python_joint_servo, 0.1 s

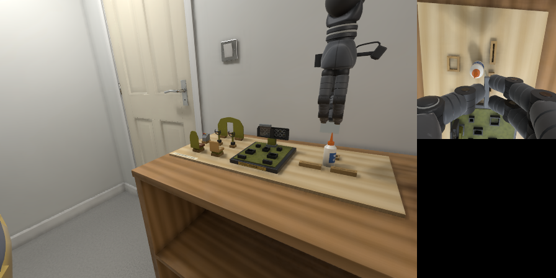R joints 122 45 -127 104 -73 18 -34, 758 -350 163, -1 -1 -100, -100 4 1, 2, tips 0 -13 177, 15 11 179, -15 13 178. Torso joints 622. Base. Camera 169 -376 277, 77 56 -30, 57 -82 -7
arm.servo_j([2.135, 0.787, -2.213, 1.817, -1.273, 0.319, -0.586])
arm.gripper.move(0.002)
arm.move_thumb(0.000, -0.013, 0.177)
arm.move_index(0.015, 0.011, 0.179)
arm.move_middle(-0.015, 0.013, 0.178)
torso.move(0.622)
base.move(0.000, 0.000, 0.000)

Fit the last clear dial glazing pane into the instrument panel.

arm.servo_j([2.115, 0.705, -2.176, 1.763, -1.282, 0.369, -0.549])
arm.gripper.move(0.000)
arm.move_thumb(0.000, -0.002, 0.173)
arm.move_index(0.015, 0.001, 0.175)
arm.move_middle(-0.015, 0.006, 0.175)
